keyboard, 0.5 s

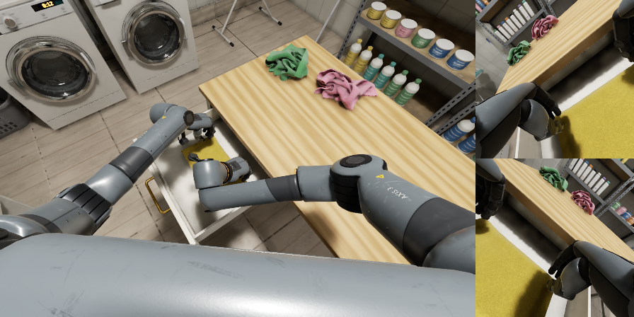R -9 733 323, 0 100 0, 77 0 63, 10, tips 17 34 123, 25 60 125, 6 60 124, -14 60 121. L -125 735 486, 0 100 0, -80 0 -60, 10, tips 17 -34 124, 25 -60 125, 6 -60 125, -14 -61 121. Base. Head 5 62. Camera 1482, 0 88 47, 100 0 0

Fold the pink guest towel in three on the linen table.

R> a5 r79 s13 q10 z12 thumb 0 -6 0 index 1 6 0 middle 0 6 0 ring -1 6 0 L> a15 r79 s5 q10 z10 thumb 0 6 0 index 1 -5 0 middle 0 -5 0 ring 0 -6 0
